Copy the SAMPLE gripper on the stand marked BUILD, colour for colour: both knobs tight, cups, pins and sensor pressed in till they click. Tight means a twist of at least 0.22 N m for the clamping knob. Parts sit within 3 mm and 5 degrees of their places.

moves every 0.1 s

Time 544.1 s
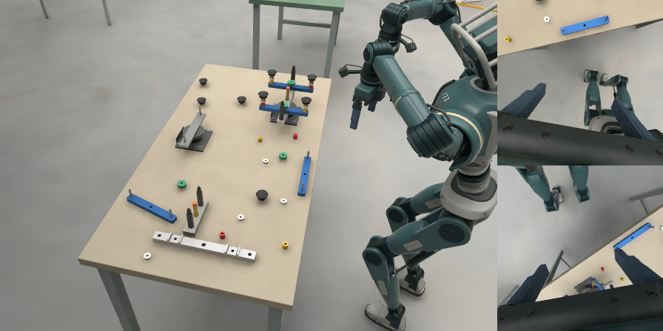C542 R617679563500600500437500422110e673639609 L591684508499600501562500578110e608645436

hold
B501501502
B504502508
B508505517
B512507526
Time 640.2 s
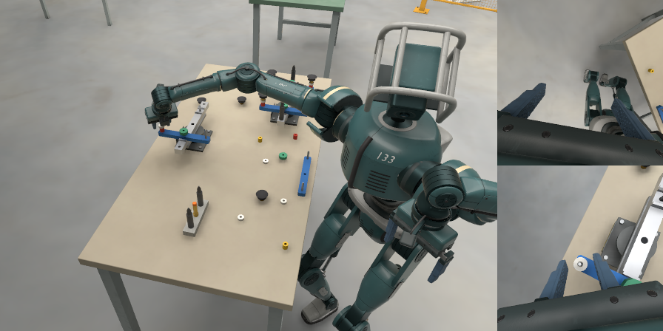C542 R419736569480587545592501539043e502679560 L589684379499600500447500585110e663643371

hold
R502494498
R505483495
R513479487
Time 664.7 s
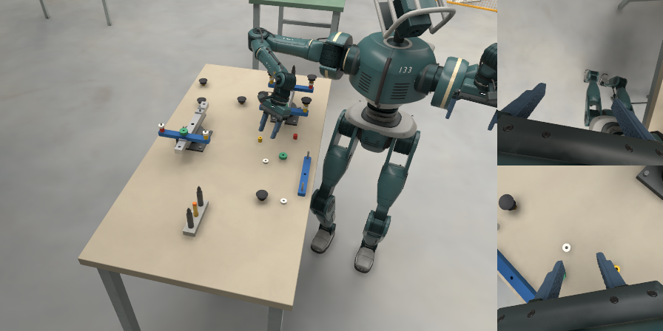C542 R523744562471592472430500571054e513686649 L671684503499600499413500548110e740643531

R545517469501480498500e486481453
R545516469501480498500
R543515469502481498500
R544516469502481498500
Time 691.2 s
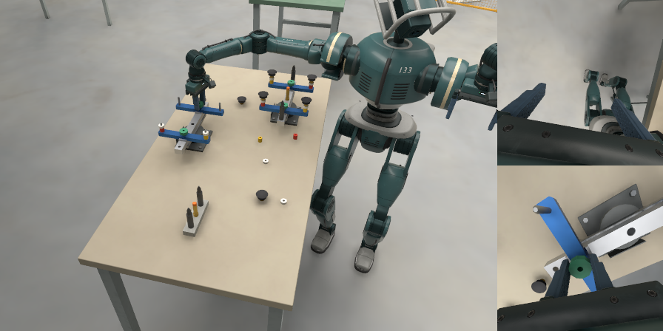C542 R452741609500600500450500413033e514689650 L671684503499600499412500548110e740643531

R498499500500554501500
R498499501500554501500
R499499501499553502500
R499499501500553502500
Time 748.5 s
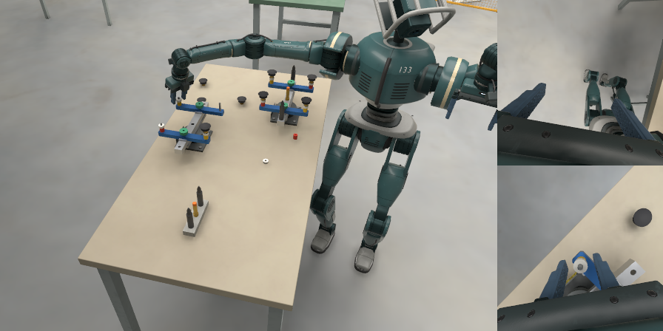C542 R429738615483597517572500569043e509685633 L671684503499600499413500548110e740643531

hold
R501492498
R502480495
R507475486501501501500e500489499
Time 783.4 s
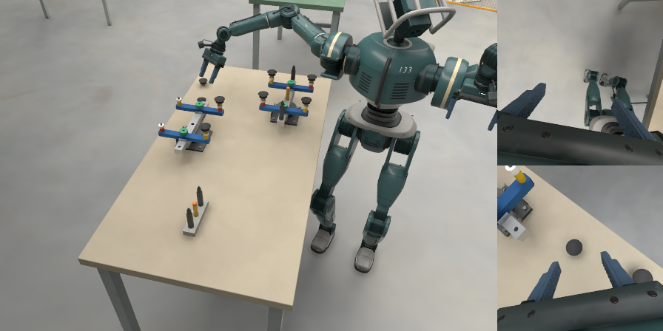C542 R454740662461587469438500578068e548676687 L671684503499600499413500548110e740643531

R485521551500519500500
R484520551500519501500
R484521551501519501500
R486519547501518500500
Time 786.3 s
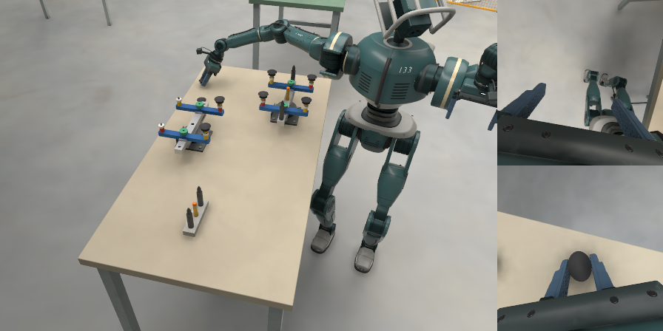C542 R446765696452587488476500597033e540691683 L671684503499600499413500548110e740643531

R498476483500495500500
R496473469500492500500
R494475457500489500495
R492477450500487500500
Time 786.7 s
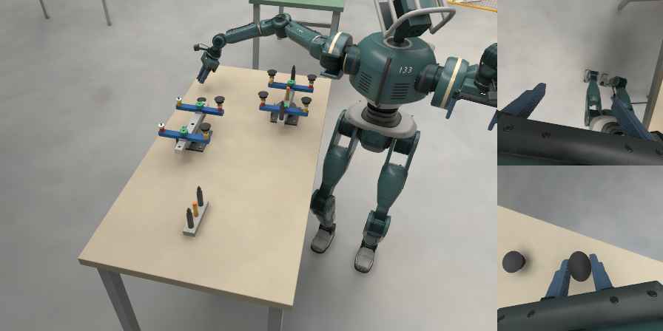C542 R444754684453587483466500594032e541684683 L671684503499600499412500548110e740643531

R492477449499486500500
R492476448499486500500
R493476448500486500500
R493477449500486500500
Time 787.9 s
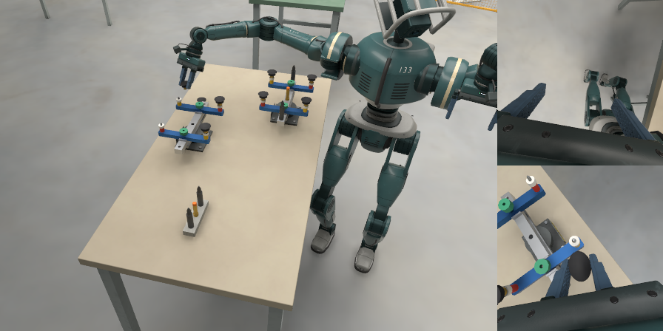C542 R436726624469587461421500561031e523682666 L671684503499600499413500548110e740643531

R499497494
hold
hold
R494502491500500500490
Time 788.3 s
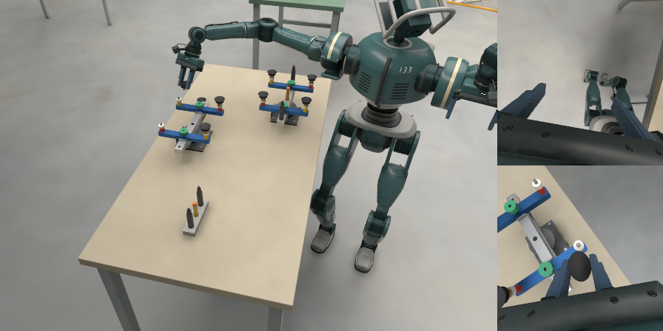C542 R435725621471587460419500559031e523682665 L671684503499600499413500548110e740643531

R488504482
R486505481
R489504486500501501490
R493504491500501501490
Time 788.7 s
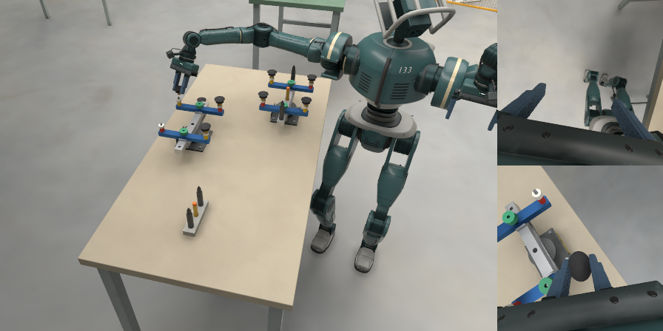C542 R430727614470587460419500559031e518685658 L671684503499600499413500548110e740643531

R496504494500500500490
R498505497500500500490
R499507499500500500490
R500508501500500500490
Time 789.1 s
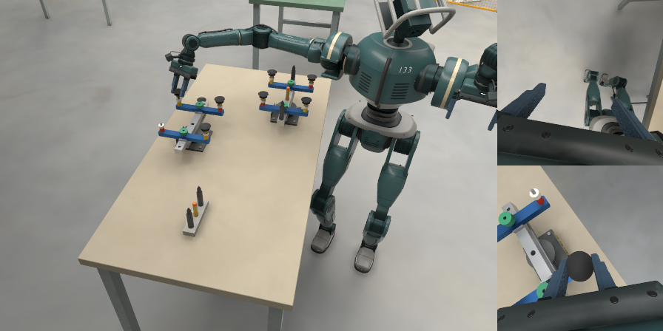C542 R429729613471587460419500559038e517686656 L671684503499600499413500548110e740643531

R500510500500500500490
R501512500500500500490
R500513500500500500490
R500512500500500500490
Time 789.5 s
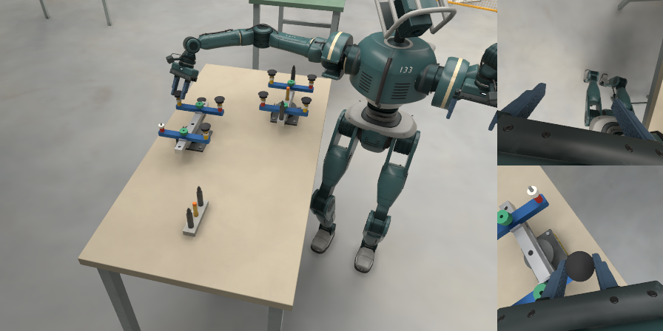C542 R429732613469586459419500559041e517686657 L672684503499600499413500548110e740643531

hold
R500511500
hold
R500510500
R500504500
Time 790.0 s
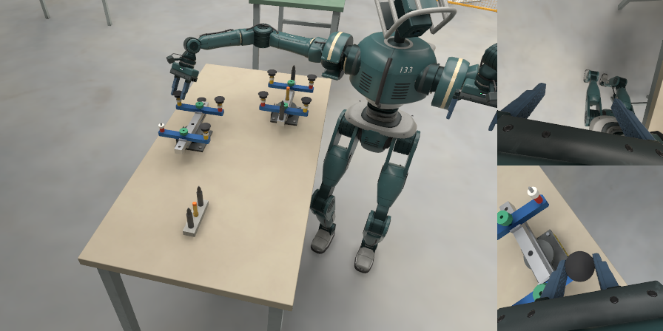C542 R429732613469585458420499559042e517685657 L672685503499600499413499548110e740643531

R500498500
R500497500
hold
R500496500500500500500
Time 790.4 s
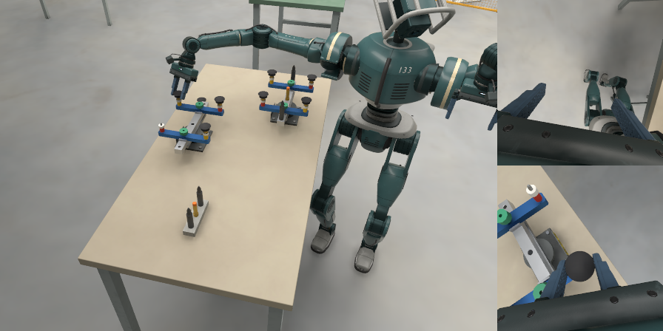C542 R429732613470587460419500559042e517686657 L671684503499600499413500548110e740643531

hold
hold
R500497500500500500526
hold
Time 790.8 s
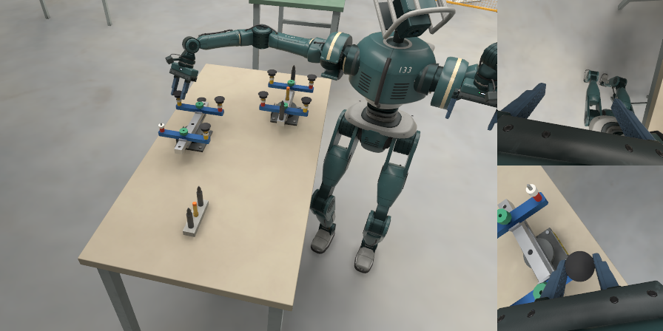C542 R429732613471587460419500559042e517686657 L671684503499600499413500548110e740643531

hold
hold
R500501500
hold
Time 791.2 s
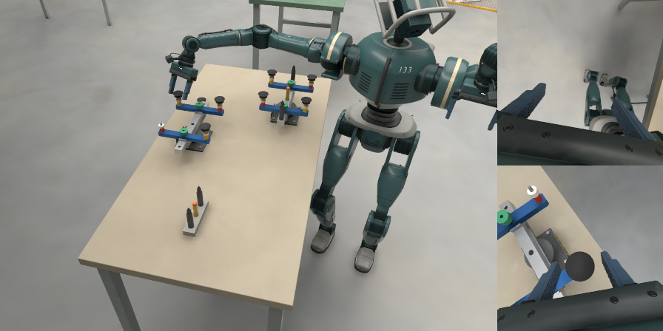C542 R429731613471587460419500559068e517686656 L671684503499600499413500548110e740643531

R500498500
R500488500
R500477500
R500474500
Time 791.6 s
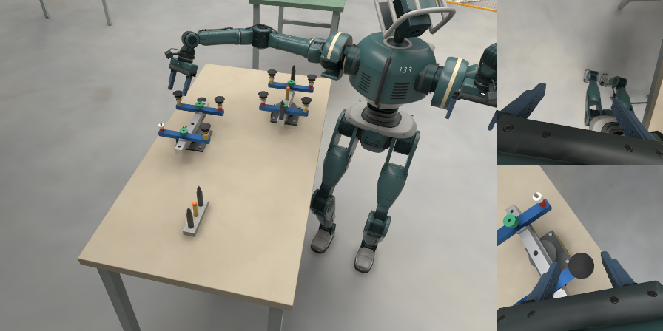C542 R429724613471587460419500559068e517686656 L671684503499600499413500548110e740643531

R500478500
R500488500
hold
hold
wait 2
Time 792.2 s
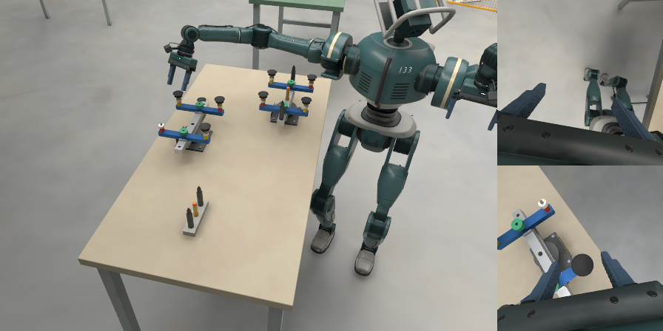C542 R429720613471587460419500559068e516686655 L671684503499600499413500548110e740643531

B504501500
B513504500
B527507500
R499500497500500500500 B541510501
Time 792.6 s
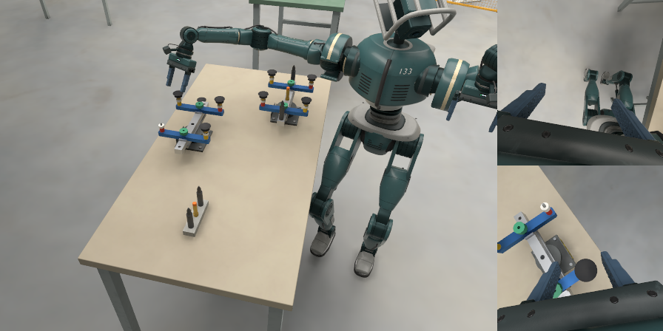C542 R428720609471587460419500559068e515686650 L670684498499600499413500548110e739643526

B552513501
B557515501
B559516500
R501500500 B556515501
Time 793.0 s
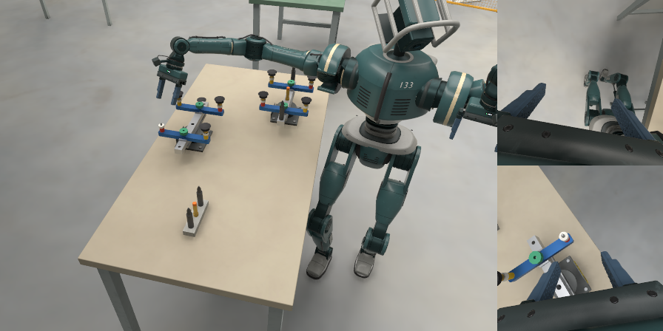C542 R422720587471587460419500559068e509686626 L665684477499600499412500548110e733643503

B550513501
B540510501
B527507500
B512503500
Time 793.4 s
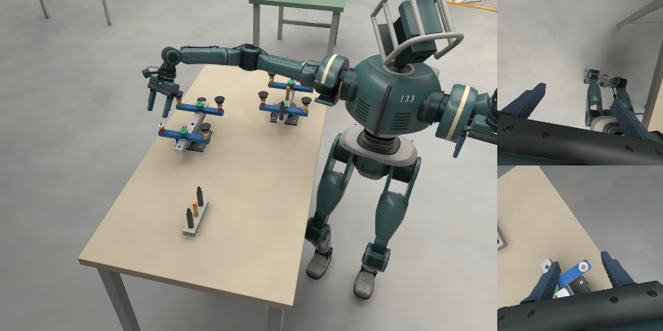C542 R417720565471587460419500559068e504686608 L660685456499600500412500548110e728643485

hold
hold
hold
hold
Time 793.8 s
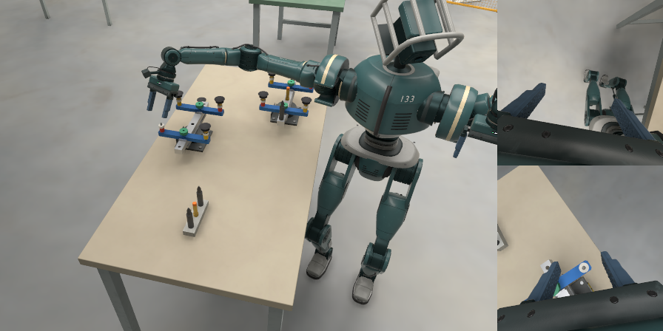C542 R417720566471587460419500559068e504686608 L660684456499600499412500548110e728643485

hold
hold
R505500516500504500500
R511500532500507500500
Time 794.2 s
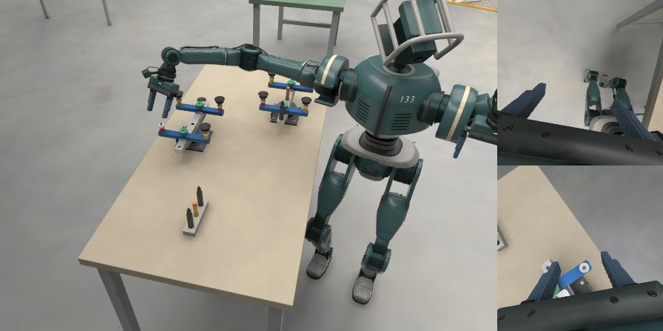C542 R418720567470587460420500560068e505685610 L659684456499600499412500548110e728643485

R515498545500510500500
R517498549500511500500
R517499551500512500500
R517499551499512500500
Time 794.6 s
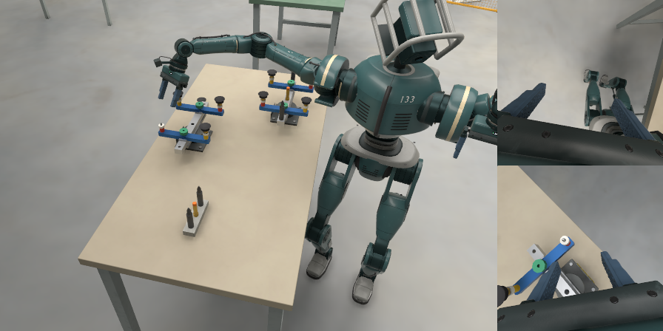C542 R424720587464587466431500572068e516679625 L660684456499600499412500548110e728643485

R517499551499512500500e528493526
R518500551500512500500e529496524
R518501550500512499500
R517502551500512499500
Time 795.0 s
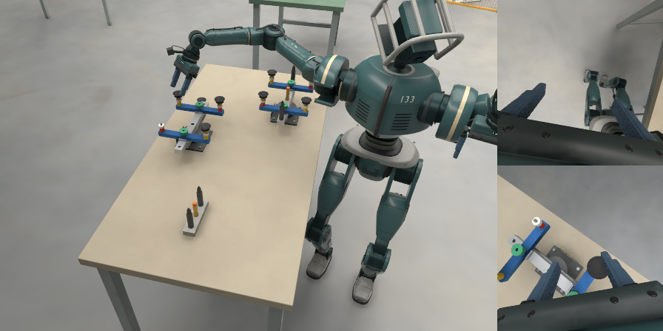C542 R432720609458586472445500584068e529676635 L660684456499600499412500548110e728643485

R517506550500511500500
R516513548500511500500
R515524543501510500500
R513533537501509500500
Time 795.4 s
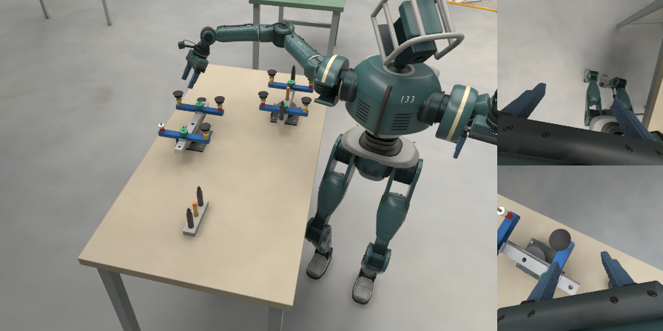C542 R439726629454586479459500591068e539677641 L660684456499600499412500548110e728643485

R512539533500508500500
R511541532500507500500
R511541532500507500500
R510539531500507500500
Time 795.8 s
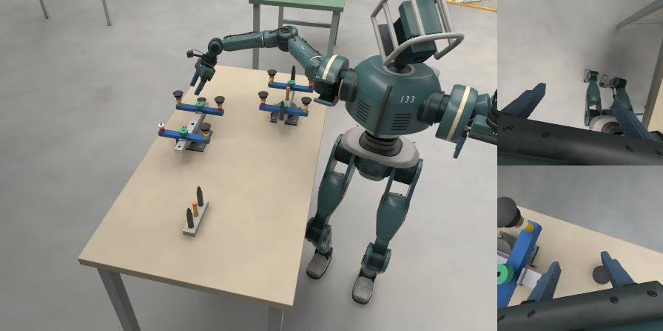C542 R444743642452586484469500595068e543683644 L660684456499600499412500548110e728643485

R509533526500506500500
R507525519501505500500
R504514511
hold
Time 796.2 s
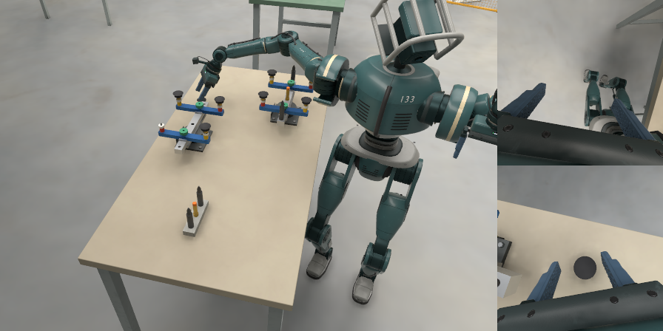C542 R447754651451586488476500597068e545688645 L660684456499600499412500548110e728643485

hold
hold
hold
R501507501
R502516502
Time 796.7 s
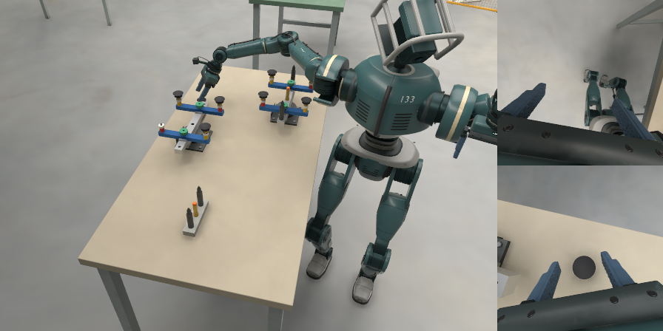C542 R447755651451587488476500597068e545688645 L660684456499600499412500548110e728643485

R502521502
R502521501
R501518501
R500513501
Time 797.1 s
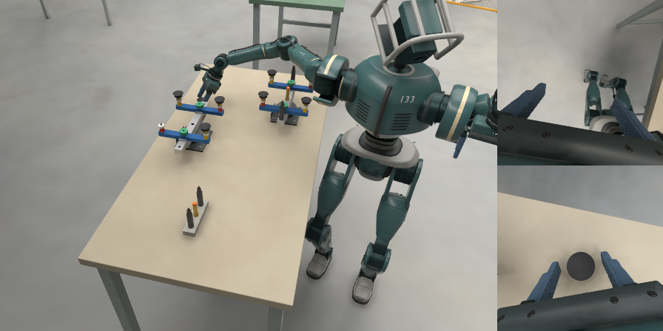C542 R448763652451586488476500597068e544693644 L660684456499600499412500548110e728643485

R500506500
hold
hold
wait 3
R500500501
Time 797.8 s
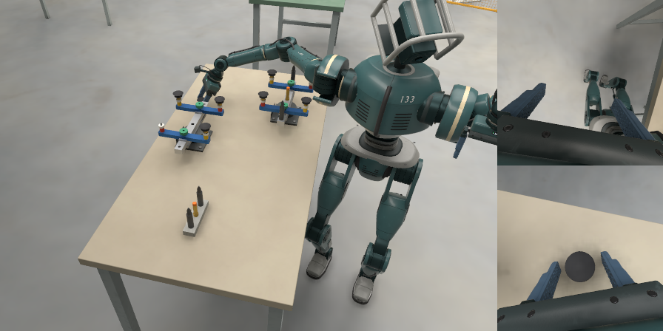C542 R448765652451587488476500597068e544694644 L660684456499600499412500548110e728643485

hold
hold
hold
R500500500500500500460
hold
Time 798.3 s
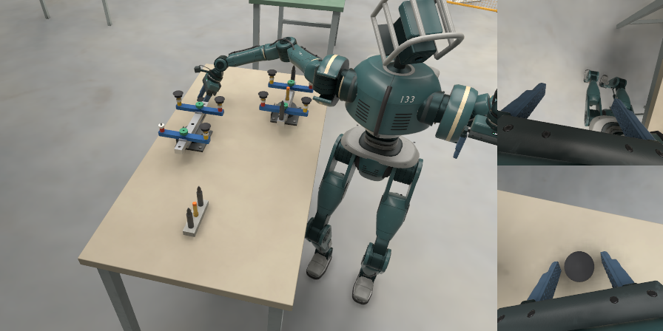C542 R448765652451587488476500597063e544694644 L660684456499600499412500548110e728643485

hold
hold
hold
hold
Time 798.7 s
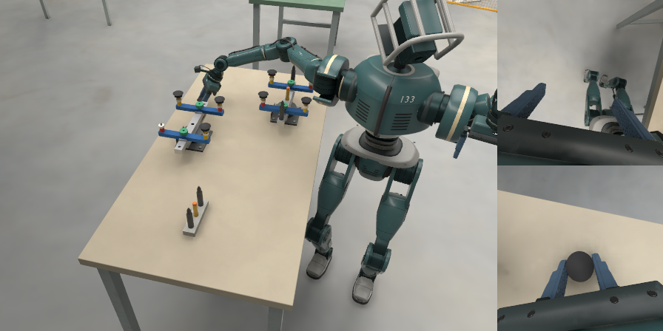C542 R448765652451587488476500597040e544694644 L660684456499600499412500548110e728643485

hold
hold
R499492498500499500500
R498477493500498500500
